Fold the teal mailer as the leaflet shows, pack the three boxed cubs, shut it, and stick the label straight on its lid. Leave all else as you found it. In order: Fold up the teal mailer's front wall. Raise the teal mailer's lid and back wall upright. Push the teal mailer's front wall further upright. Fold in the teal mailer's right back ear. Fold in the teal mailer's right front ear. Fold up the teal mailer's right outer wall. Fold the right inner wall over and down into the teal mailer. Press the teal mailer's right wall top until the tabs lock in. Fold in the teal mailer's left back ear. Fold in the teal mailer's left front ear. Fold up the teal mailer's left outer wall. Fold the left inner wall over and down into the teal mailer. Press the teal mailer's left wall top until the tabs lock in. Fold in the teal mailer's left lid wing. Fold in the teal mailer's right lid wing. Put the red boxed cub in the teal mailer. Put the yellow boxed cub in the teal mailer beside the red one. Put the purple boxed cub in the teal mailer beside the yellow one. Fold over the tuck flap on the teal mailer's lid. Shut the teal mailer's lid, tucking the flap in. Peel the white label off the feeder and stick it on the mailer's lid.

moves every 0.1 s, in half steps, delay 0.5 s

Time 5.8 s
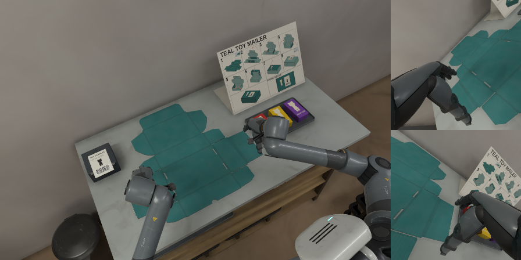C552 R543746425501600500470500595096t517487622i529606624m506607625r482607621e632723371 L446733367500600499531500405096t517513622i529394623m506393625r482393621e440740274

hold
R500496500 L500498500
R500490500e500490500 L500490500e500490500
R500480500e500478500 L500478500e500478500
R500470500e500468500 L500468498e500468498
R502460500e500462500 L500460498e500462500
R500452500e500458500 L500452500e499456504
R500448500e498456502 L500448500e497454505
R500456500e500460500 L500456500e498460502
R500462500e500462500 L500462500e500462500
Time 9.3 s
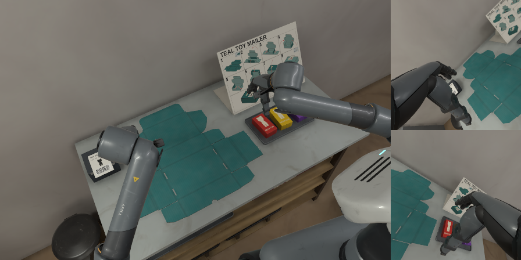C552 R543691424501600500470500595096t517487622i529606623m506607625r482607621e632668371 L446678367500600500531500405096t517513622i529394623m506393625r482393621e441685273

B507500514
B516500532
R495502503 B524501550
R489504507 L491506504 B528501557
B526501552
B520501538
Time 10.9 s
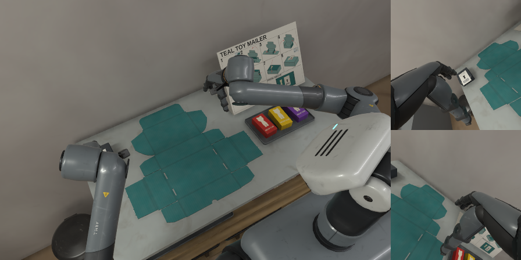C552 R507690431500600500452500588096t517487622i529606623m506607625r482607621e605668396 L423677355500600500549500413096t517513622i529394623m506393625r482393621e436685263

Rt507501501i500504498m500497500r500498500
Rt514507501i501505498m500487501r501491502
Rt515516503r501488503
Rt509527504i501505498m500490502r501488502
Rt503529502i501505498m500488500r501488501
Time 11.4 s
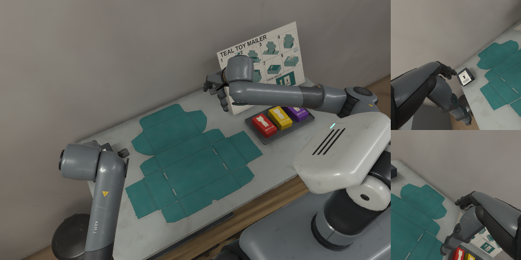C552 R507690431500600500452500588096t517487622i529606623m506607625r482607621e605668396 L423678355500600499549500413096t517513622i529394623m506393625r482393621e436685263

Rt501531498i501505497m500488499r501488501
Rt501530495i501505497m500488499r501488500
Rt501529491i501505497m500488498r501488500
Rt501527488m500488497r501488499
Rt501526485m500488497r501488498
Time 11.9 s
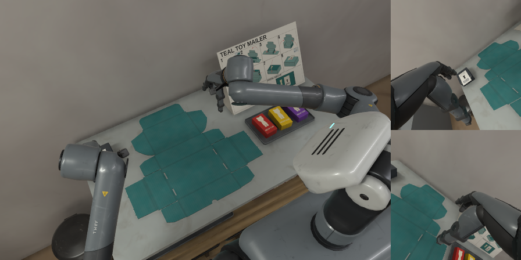C552 R507691431501600500452500588079t532507626i530611621m506594626r483594624e605668396 L423678355500600499549500413096t517513622i529394623m506393625r482393621e436685263

Rt501523483i501505497m500489496r501488498
Rt500521481m500489496r501488497
R503506493500496498500t500518480m500489495r501489497 L505506505500504500500
R514536464494480493500t500512485i501505497m500490495r501489496 L529540528500524500500
R526568433487462489500m500490494r501489495 L553574554500546500500
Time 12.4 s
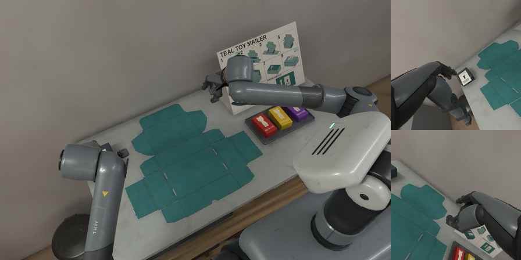C552 R506691431501600500452500588026t534552616i530614620m506574623r485575624e605668396 L423678355500600499549500413096t517513622i529394623m506393625r482393621e436685263

R535582416485456487500t500503497m500491494r501490495 L566590565500558500500
R536584414484454485500t500501500i501505498m500491494r501490494 L569592569502560500500
R532584413484452485500i501505497m500492493r501490494 L567594569502558500500
R528584414484452485500t500501501i501505497m500492493r501491494 L564594566502558500500
R530586413484454485500i501508495m500492492r501491493 L564592566502558500500
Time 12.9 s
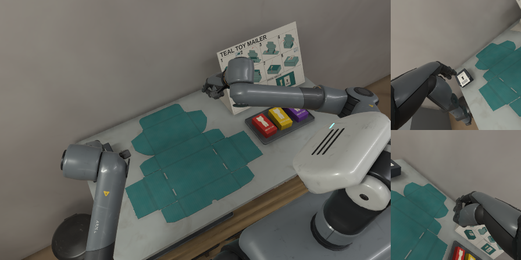C552 R508694428503600498446503584000t534579591i530615620m506558617r486559619e607669396 L425682358500600499542499409096t517513622i529394623m506393625r482393621e437686263

R532584413484454485500t500500501m500493492r501492493e518512488 L566592567502558500500
R532584413484454485500t500500499m500493492r501492492 L569594569502560500500
R531582417485456487500t500500498m500494492r501493492 L569594569502558500500
R530580424488466490500m500494492r500493492 L564592566502556500500
R530578432492476492500m500495492r500494492 L559592561504552499500
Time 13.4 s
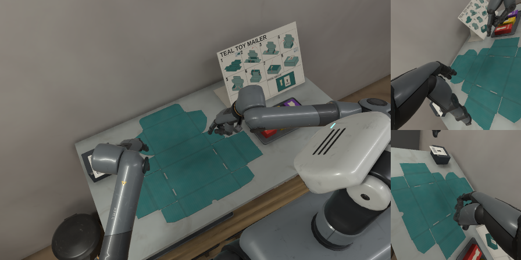C552 R518719402521597489415524548000t534582590i531621616m506543606r488541609e619676389 L444709378500600499483499401096t517513622i529394623m506393625r482393621e441693273

R528576442t500500499m500495491r500494491 L545592545504538499500
R524568454500496498500m500496491r500495491 L527592527502522502500
R514540470m500498493r500496493 L512592510500510502500
R504512491m500499495r500498494 L502586502
Rm500501496r500500496 L498554500502500500500
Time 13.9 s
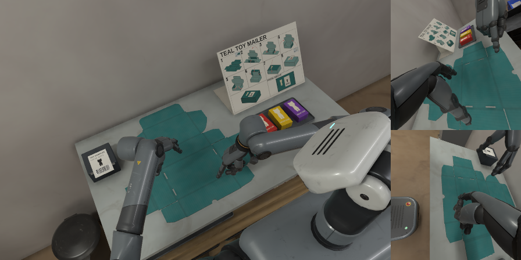C552 R526739381536592488408538511000t534582589i531626613m506534594r488530598e621680386 L460733394500600499439499421096t517513622i529394623m506393625r482393621e445695289

Rm500501496r500500496 L500518500
Rm500501497r500501497
Rm500501497r500501496
Rm500501497
Rm500502497r500501496
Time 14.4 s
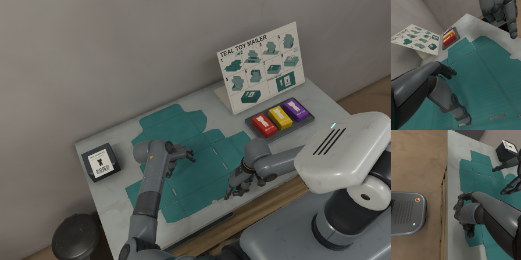C552 R531753371539591489409540505000t534582588i531626613m506529582r489523585e623686382 L467759400500600499424499435096t517513622i529394623m506393625r482393621e454698300

Rm500502497r500501497 L501512504
Rm500502497r500501497 L504532507
R498514500m500502497r500501497 L506540507
R497538503m500502497r500501497 L503538503
R497548503m500502497r500501497 L500526502
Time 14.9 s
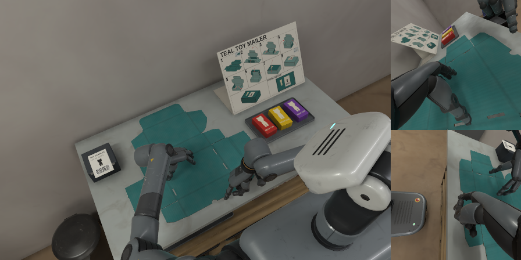C552 R531753371539591489409540506000t534582588i531626613m506531576r489524580e623686382 L467760400500600500424500435096t517513622i529394623m506393625r482393621e454699300

R498544502m500502497r500501497
R499532504m500502497r500501497 L500524498
Rm500502498r500502497 Lm500498501
R501510504i500503498m500502498r500502497
Ri501504497m500502498r500502497
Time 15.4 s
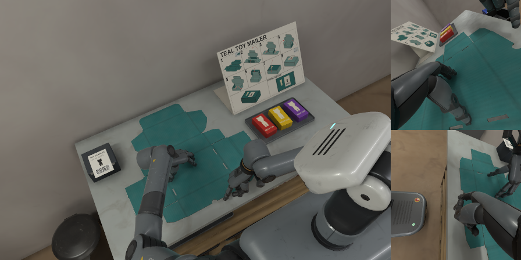C552 R531757371539591489409540506000t534582588i531626613m506534572r488526575e622687381 L468766402501600501424501435096t517513622i529394623m506394624r482393621e457699303

Rm500502498r500502497 Lt500498501m500497502
R496508511494500493500i500504497m500502498r500502497 Lm500496502
R491508523483500487500i500504496m500502498r500502497
R486508528r500502497 L498524498t501498501
R489510523501502496500i500503497r500502497 Lm500496501
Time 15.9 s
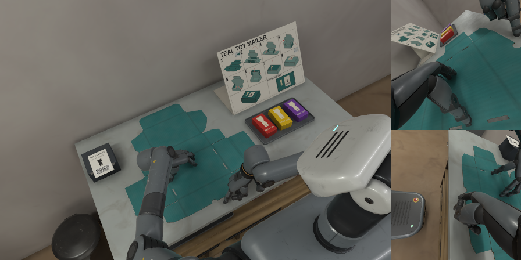C552 R531762371537592489408538505000t534582588i531626613m506537567r488528569e622689379 L468766402501600503424502435096t517514621i529394623m506395624r482393621e457699303

R497512515515502501500i500504496r500502498 L500524500m500496500
R503514512522502505500r500502498 Lm500496500
R503514512526504506500r500502498 Lm500496500
R501514512528506508500r500502498
R502512510529506510500r500502498 Lt501499500
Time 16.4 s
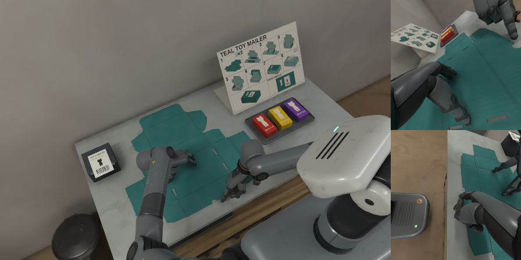C552 R528763374540590483409541502000t534582588i532629610m506540564r488532565e618689381 L468766402501600503424503435096t517513622i529394623m506394625r482393621e457700302

R502508510529506510500r500502498 L499524496m500500501
R500500508525506509500r500502498 Lt502499500m500501500
R498494509521504510500 Lm500503500
R496488511517504511500 Lm500504501
R495484513510504510500i501505495 Lt502499501m500505501
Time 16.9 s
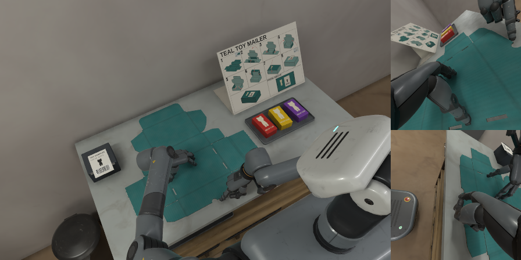C552 R529764374531595499405531507000t534582588i532628611m506540564r487535562e623690378 L468766402501600503424502435096t516513622i529394623m506390625r482393621e457699303

R495484513506504507500i501505496 Lt502499501m500506502
Lt503499501m500507502
Lm500508502
Lt503498500m500508502
Lm500509502
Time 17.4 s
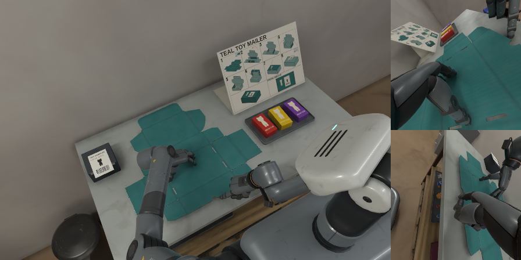C552 R529763374520596519402517513000t534582588i531627612m506540564r487537559e630693371 L468766403500600502424502435096t516513621i529394623m506388624r482393621e457699303

hold
Lt502496501m500510502
R497502503 Lm500511503
Lt502495502m500512503
Lt503494502m500513503
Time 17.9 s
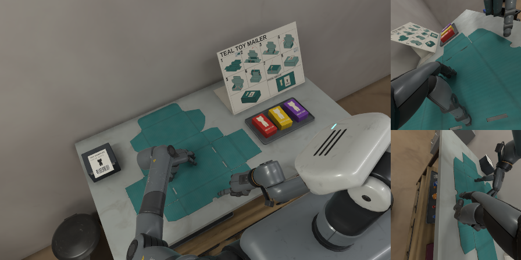C552 R529762376518596521402515514000t534582588i532632608m506540564r487537559e630692371 L468766403500600502424502435096t517514622i529394623m506389624r482393621e457699303

Lt503493502m500514503
R498500502 Lt503492502m500514503
Lt503491503m500515503
Lm500516503
Lt502492502m500517503
Lt502493502
Lt502493501m500518503
Lt502494501
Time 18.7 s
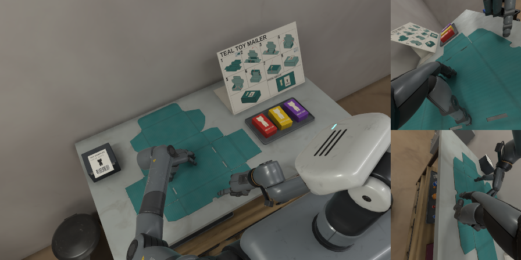C552 R528762376518596521402515515000t534582588i532632608m506540564r487537559e630693371 L468766403500600502424502435096t517513621i529394623m506389624r482393621e457699303

Lt502495501m500518503
Lt502495501m500518502
Lt502496501
Lm500518502
L498524490
hold
Lt501495501
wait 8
Lm500516503
hold
hold
hold
hold
hold
Lm500515502
hold
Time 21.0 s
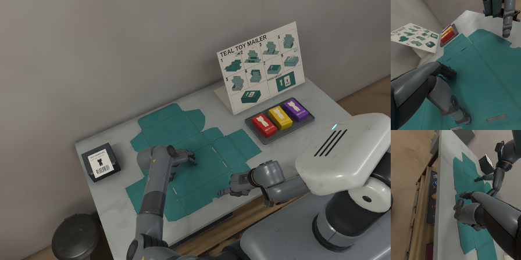C552 R528762376518596521402515515000t534582588i532632608m506540564r487537559e630693371 L468766403501600503424503435096t517512621i529394623m506394625r482393621e457699303

hold
R500498502488500490500 Lm500514502
R504494501476498483500e478474538
R504490501471498480500
R504490501469498480500
R504490499469498480500
R502492500471498482500
R500494500483498487500 Lm500513502
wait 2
